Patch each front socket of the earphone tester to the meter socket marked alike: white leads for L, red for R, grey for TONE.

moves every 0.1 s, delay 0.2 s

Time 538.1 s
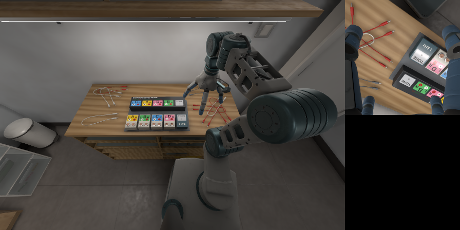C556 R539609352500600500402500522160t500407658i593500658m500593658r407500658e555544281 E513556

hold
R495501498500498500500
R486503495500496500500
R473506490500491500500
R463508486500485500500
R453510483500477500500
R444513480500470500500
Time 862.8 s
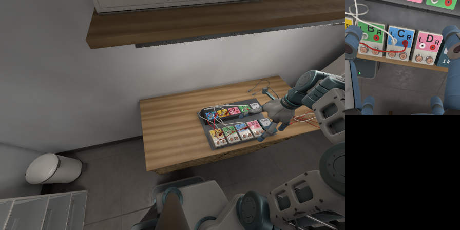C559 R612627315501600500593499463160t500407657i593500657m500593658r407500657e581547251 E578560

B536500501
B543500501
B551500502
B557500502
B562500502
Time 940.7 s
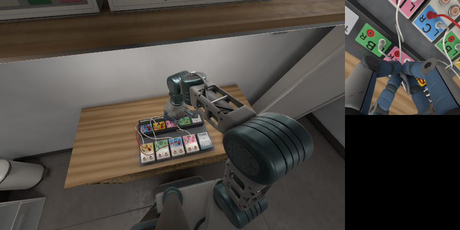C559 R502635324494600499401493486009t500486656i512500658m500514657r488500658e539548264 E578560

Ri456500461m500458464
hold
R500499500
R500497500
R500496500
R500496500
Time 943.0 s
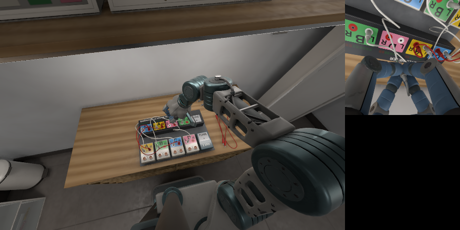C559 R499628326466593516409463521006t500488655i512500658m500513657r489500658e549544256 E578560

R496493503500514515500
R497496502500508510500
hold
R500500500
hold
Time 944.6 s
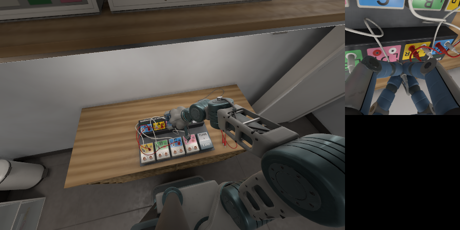C559 R497641323454585527425447540006t500488655i512500658m500513657r489500658e552544253 E578560

hold
hold
R500500499
R500502499502500500500
R500503499
R500504499
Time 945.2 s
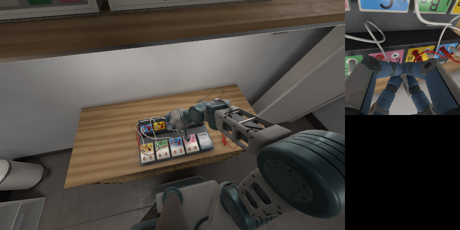C559 R497643323455585527425448540006t500488655i512500658m500513657r489500658e551544255 E578560

R500505500
R500504500
R500503500
R500502500
R500502500
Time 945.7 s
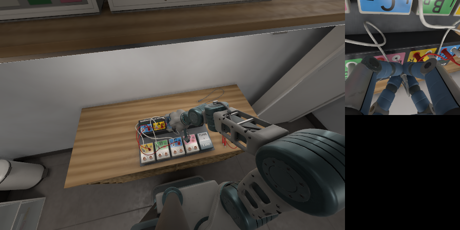C559 R497645323455585528425447539006t500488655i512500658m500513657r489500658e551545255 E578560

R500502500
R500502499
R500503500
hold
R501502499
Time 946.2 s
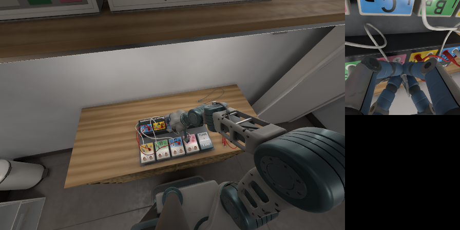C559 R497647323455585528424447539006t500488655i512500658m500513657r489500658e550545256 E578560

R501502499
hold
R500502500
hold
hold
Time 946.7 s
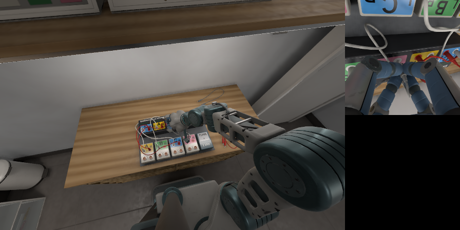C559 R497647323455585528425447538006t500488655i511500658m500513657r489500658e550545257 E578560

R500503499
R500505499
R501506499500500500500
R501508499
R500508499
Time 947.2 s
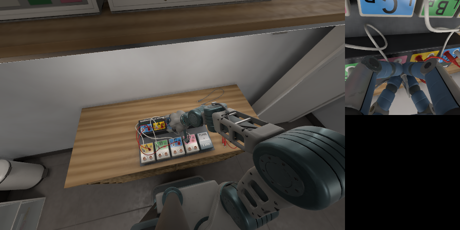C559 R497648323455584529425447538006t500488655i511500658m500513657r489500658e550545257 E578560

R501510499
R501512499
R501513499
R501513499
hold
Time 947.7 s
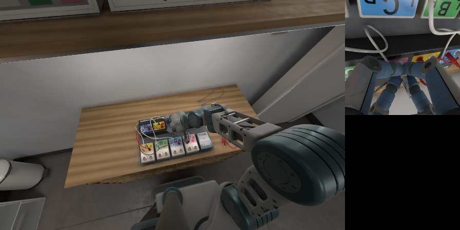C559 R497649324454584529425446538006t500488654i511500658m500513657r489500658e550546258 E578560

R501510499
R501505498
R501503498
R501501498
hold
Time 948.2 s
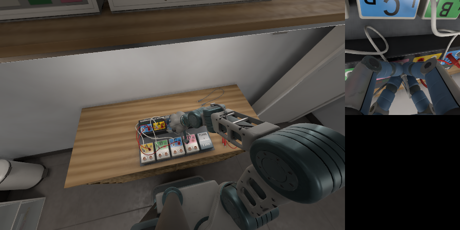C559 R497650323454584529425446538006t500488654i511500658m500513657r489500658e550546258 E578560

hold
R500500500500500500500
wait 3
Rt500525483r544500461
R501500499t500518488i465500472m500466474r535500471
R502501498t500503498i488500490m500488491r512500490
Rt500490503i508500499m500507500r491500499
Rt500488503i512500500m500510500r488500500
Rt500488504i513500501m500511501r487500501
Rt500492502i509500501m500508501r491500501
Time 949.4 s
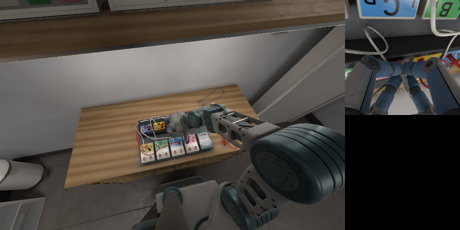C559 R497650323455584529425447538010t500486655i513500656m500515656r487500657e550546258 E578560

Rt500493502i503500500m500503500r497500500
Rt500493502m500499500
Rt500493503i499500500r501500500
Rt500492503
R501501500
Rt500492503
Rt500492503
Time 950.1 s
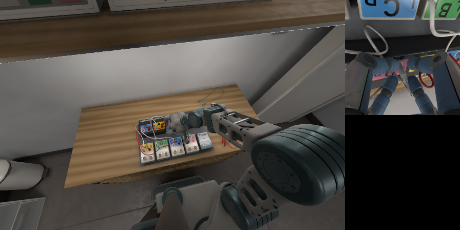C559 R497649323455584529425446538026t500478656i524500657m500524657r476500657e550546258 E578560

R501501500t500492503
R501493500
R501483500t500492503
R500469499
R500460497499500499500t500504499
R500459494497500496500t500506498
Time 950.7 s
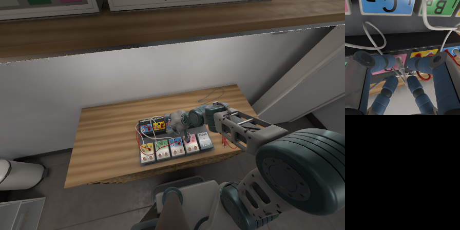C559 R497644323455585529425447539034t500470660i524500657m500523657r476500657e551545256 E578560

R501464491495500492500t500506498
R501472490494500490500
R500480492494500491500
R500489495496500494500
hold
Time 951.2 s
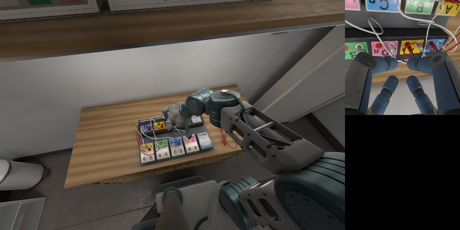C559 R498626319464591523420458542028t500476658i524500657m500523657r476500657e553542245 E578560

hold
hold
hold
hold
B503500500
B515500500
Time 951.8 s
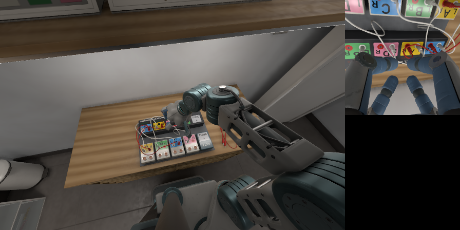C559 R498625318468592521418462543028t500476658i524500657m500523657r476500657e552542245 E578560

B531500501
B543500501
B548500500
B547500500
B538500501
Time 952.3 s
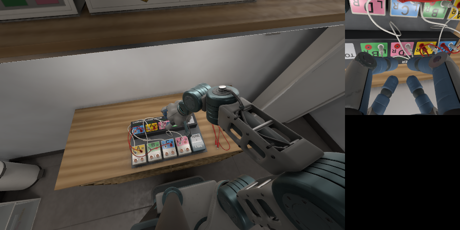C559 R498625318468592521418462543028t500476658i524500657m500523657r476500657e549542244 E578560

B522500501
hold
hold
R499500500
hold
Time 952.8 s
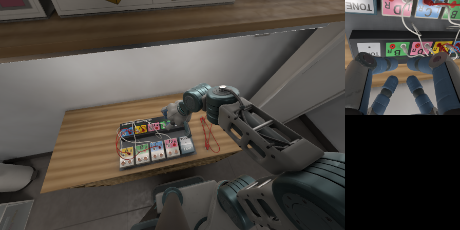C559 R498625318468592520418462543028t500476658i524500657m500523657r476500657e552542245 E578560

hold
hold
R504507498499501499500
R509514496497502498500
R522513490495504497500
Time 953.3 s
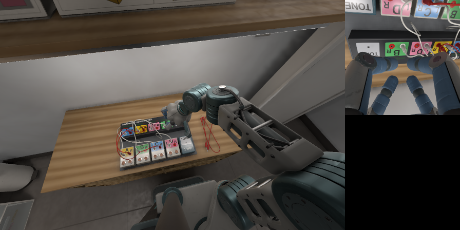C559 R498625318468592520418462543028t500476658i524500657m500523657r476500657e552542245 E578560

R536507484494506496500
R546501479492508494500
R549500477489509492500
R549500477488510491500
R550500477488511490500
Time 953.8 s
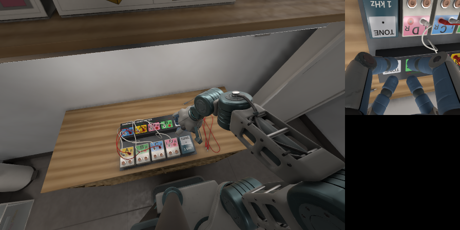C559 R514629311477596513421474555028t500476658i524500657m500523657r476500657e556542241 E578560

R551501476488511489500
R550503477488512488500
R549510478488512488500
R547517478489511488500
R545524479491510488500
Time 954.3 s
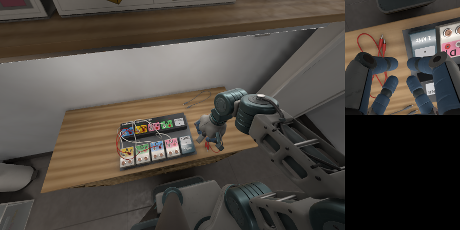C559 R541631298495600495431500573028t500476658i524500657m500523657r476500657e561542235 E578560

R544527479492509489500
R542528480493508490500
R540526482495506492500
R535522484497504494500
R528518486
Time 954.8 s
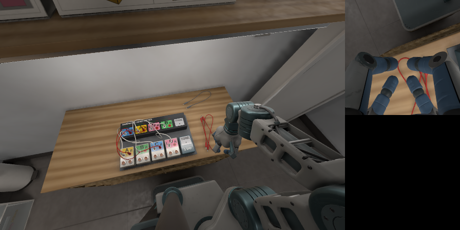C559 R564643287511597480447523581028t500476658i524500657m500523657r476500657e563542238 E578560

R521514490500500499500
R515510493
R508505496
hold
hold
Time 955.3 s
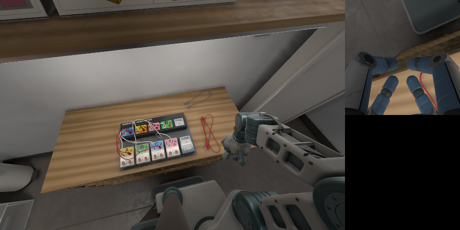C559 R577651281513597478449526582028t500476658i524500657m500523657r476500657e566542240 E578560

hold
Rt500491500i496500500m500509499r504500500
Rm500518504
Rm500519504
Rm500519503
Rm500520502
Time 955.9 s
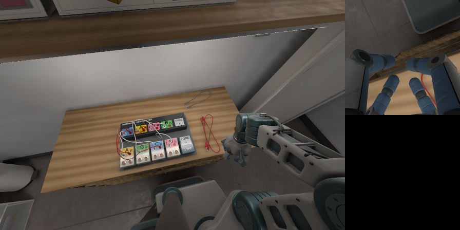C559 R577651281514597478449526582046t500469658i521500657m500534659r479500657e567542240 E578560

Rm500520501
Rm500520500
Rm500520499
Rm500520497
Rm500520496
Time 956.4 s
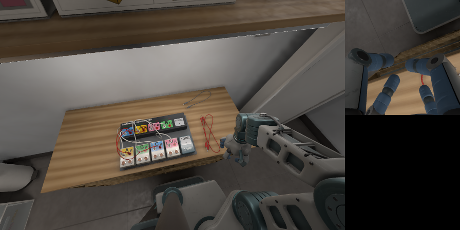C559 R577651281514597478449526582076t500468658i520500657m500562662r480500657e567542240 E578560

Rm500520495
Rm500515496
Rm500512497
R500506500m500509498
R500516501m500507498
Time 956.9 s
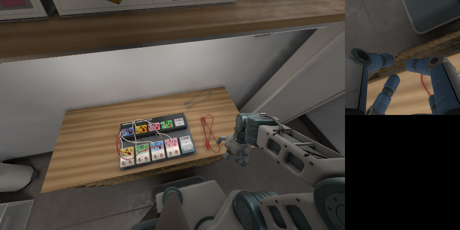C559 R577651281514597478449526582103t500468658i520500657m500589656r480500657e567542240 E578560

R500523501m500507497
R500523500m500507497
R501517504m500506498
R504508511m500505498
R506501517m500505498
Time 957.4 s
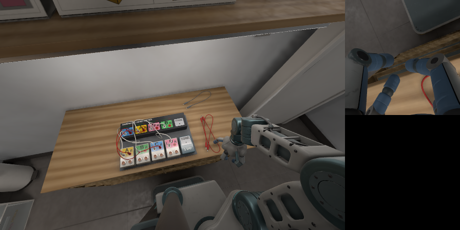C559 R577660281514596477449526582114t500468658i520500657m500600653r480500657e566544247 E578560

R506499519m500504498
R506500520
R506500520m500503499
R506500520m500501500
R506500520
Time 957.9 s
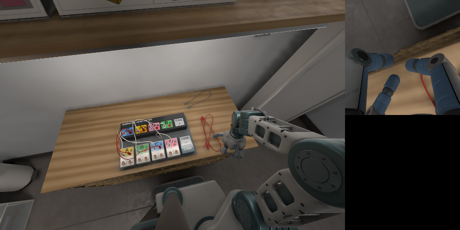C559 R580661290513597478449526582120t500468658i520500657m500606651r480500657e567546254 E578560

R506500519
R507500519
R507500520
R506500520
R506500520
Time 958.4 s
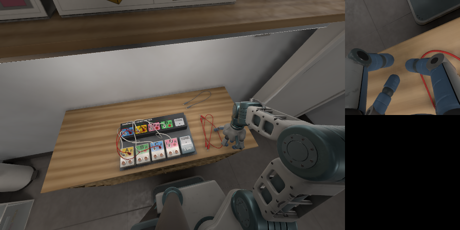C559 R583661301513597478449526582120t500468658i520500657m500607651r480500657e568550262 E578560

R506500519
R506500519
R506500520
R506500520
R507500520
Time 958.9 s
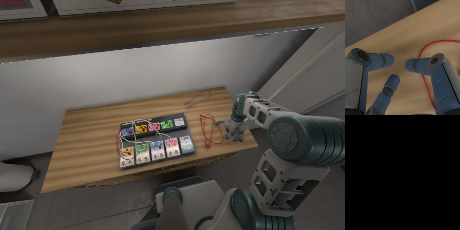C559 R586661311513597478449526582120t500468658i520500657m500607651r480500657e568554269 E578560

R507500519
R506500519
R506500519
R506500520
R506500520
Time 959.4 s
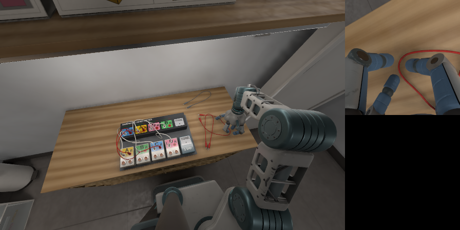C559 R590661321513597478449526582120t500468658i520500657m500607651r480500657e569559277 E578560

R506500520
R506500518
R506500516
R504496512
R501488506
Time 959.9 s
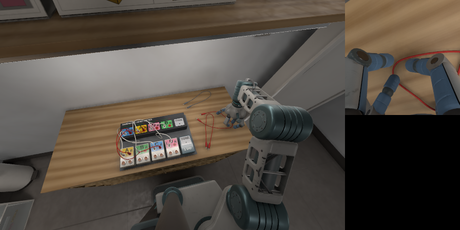C559 R593661331513597478449526582120t500468658i520500657m500607651r480500657e569566284 E578560

R500480501
R500476499
R500477500
R500482500
R499489500
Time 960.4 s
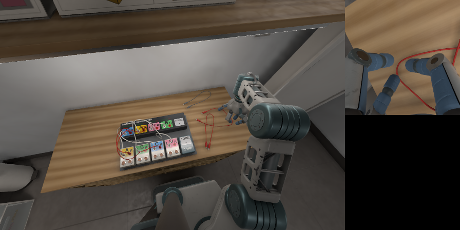C559 R594653334513597478449526582120t500468658i520500657m500607651r480500657e568566285 E578560

R500495500
hold
hold
hold
R494500492500502500500
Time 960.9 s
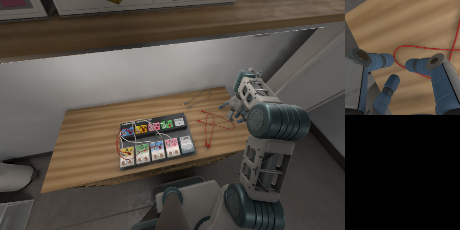C559 R594649334513597478449526582120t500468658i520500657m500607651r480500657e567565284 E578560

R486501482500505500500
R478501471501509500500
R471502464501513500500
R467502458501517501500
R465502456500520501500
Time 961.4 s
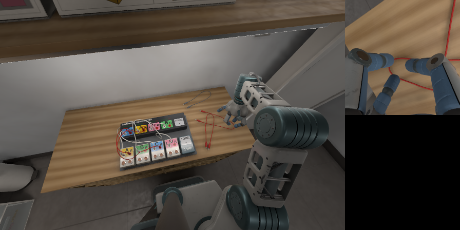C559 R587650325512597477457526587120t500468658i520500657m500607651r480500657e566559278 E578560

R464502455500521501500
R464502455499520501500
R464503455499518501500
R467506458499515501500
R475515468499510501500
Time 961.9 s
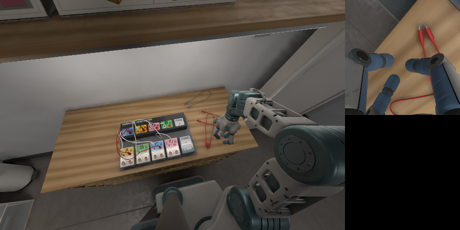C559 R568651302504597476489525596120t500468658i520500657m500607651r480500657e564548261 E578560

R484522480
R492523491
R497518496
R499510491
R501503484
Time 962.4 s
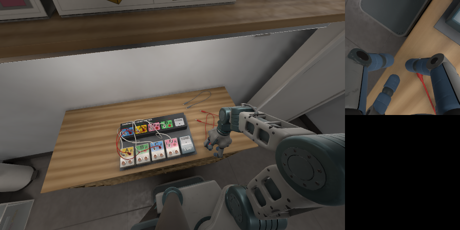C559 R558660290501597474501526597120t500467658i520500657m500607651r480500657e561545256 E578560

R503500479
R507500479m500499500
R512500483
R516500486
R519500488
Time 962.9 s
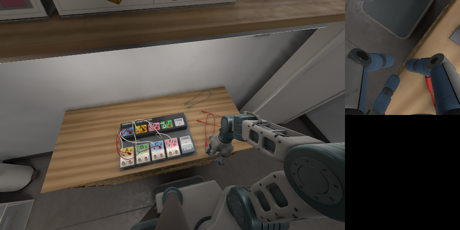C559 R560662282500597475500525597120t500467658i520500657m500607651r480500657e562544252 E578560

R520500490
R519499491
R517498493e512501492
R510490496e511500487
R501481500
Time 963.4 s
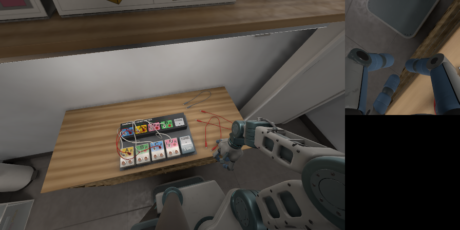C559 R570661276500597475500525597120t500467658i520500657m500606650r480500657e567543246 E578560

R488479513503501500500
R476484527507502500500
R469492535511503499500
R467498537514504499500
R470501534513503500500
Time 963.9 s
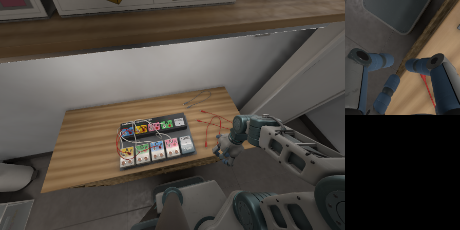C559 R565654283500598481502519598120t500467658i520500657m500606651r480500657e567543240 E578560

R475501529510503500500
R481501522507502500500
R487501515504501500500
R493500508502500501500
R498500503
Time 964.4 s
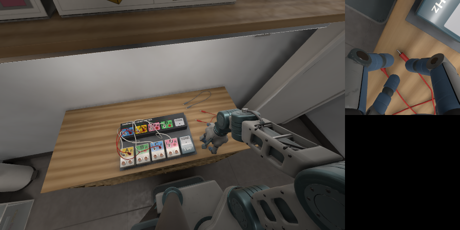C559 R552654299501600499507501600120t500467658i520500657m500606651r480500657e562543244 E578560

hold
hold
hold
R501510499500502500500
R502520498500503500500
R502523498
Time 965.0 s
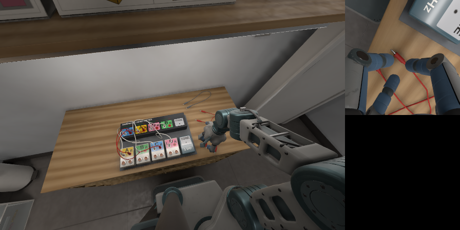C559 R551654300500600500507500600120t500467658i520500657m500606651r480500657e561543245 E578560

R501519499501501500500
R501514499
R500510500
R500507500
R500505500
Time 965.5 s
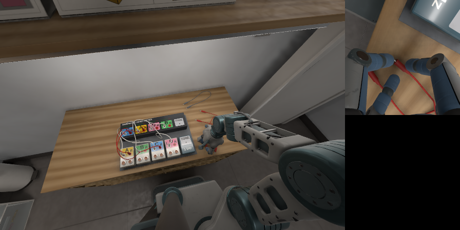C559 R551664299500600500510500599120t500467658i520500657m500606651r480500657e560544252 E578560

R500504500
hold
R500502500
Rt500499500
hold
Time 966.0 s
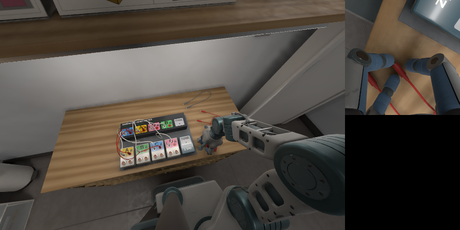C559 R551666300500600500510500599120t500468657i520500657m500606651r480500657e559545254 E578560

Rt500498500
Rt500498501
Rt500498502i492500500r508500500
hold
Rt500499502i492500500
Ri492500499
Ri490500497r503500499
Rt500499500i489500497
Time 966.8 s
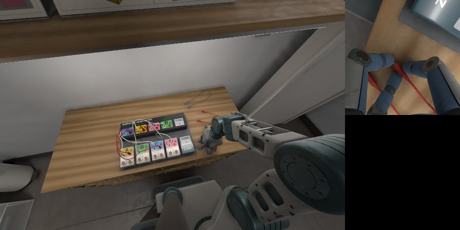C559 R551666300500600500510500599120t500467658i514500658m500606651r486500658e559545255 E578560

Rt500499499i487500495r504500499
Rt500499498i486500493
Rt500499498i484500491
Rt500500498i485500491
Rt500501501i497500497
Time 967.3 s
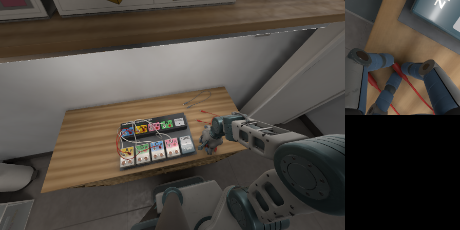C559 R551666300500600500510500599120t500467657i510500659m500606651r485500659e559545254 E578560

hold
Ri496500496
R500502500i492500495
R500497500500496500500i488500493
R500493500500491500500i485500492
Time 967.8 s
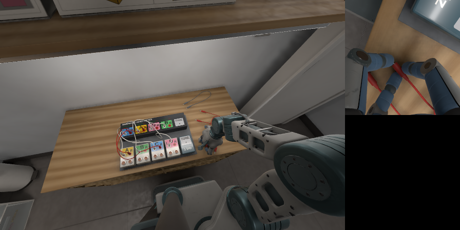C559 R551666300500600500511500599120t500467657i512500658m500606651r486500659e559545254 E578560

R500489500500484500500
R500489499500478500500
R500493500500475500500
R500498500500477500500
R500500500500486500500
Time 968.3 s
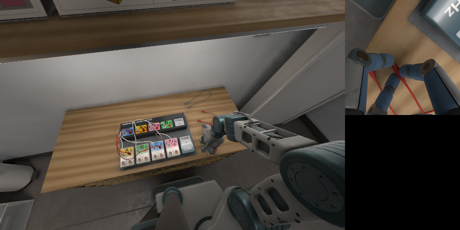C559 R551662299500600500489500599120t500468658i506500655m500606651r481500661e560544251 E578560

hold
hold
Ri501500500m500493505r508500497
Ri501500500m500489505r517500492
Ri499500500m500481509
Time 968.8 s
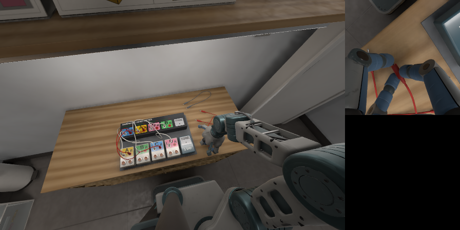C559 R551662299500600500468500595120t500468658i506500655m500606651r481500661e561544250 E578560

Ri495500498m500481508
Ri489500495m500480507
Ri484500492m500480506
Ri483500490m500480504
Ri483500490m500480503
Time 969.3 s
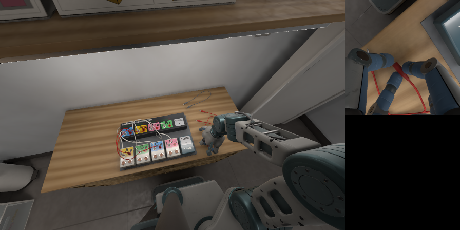C559 R551662299500600500468500595098t500468658i512500658m500585661r487500658e561544250 E578560

Ri483500490m500480502
Ri483500490m500480501
hold
hold
Ri493500496m500497499
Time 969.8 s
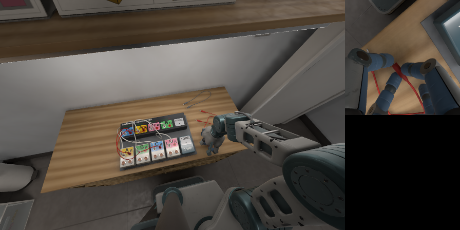C559 R551662299500600500468500595069t500468658i510500657m500556666r485500659e561544250 E578560

Ri490500494m500480497
Ri487500492m500480497
Ri483500490m500480496
Ri483500490m500481495
Rm500483495
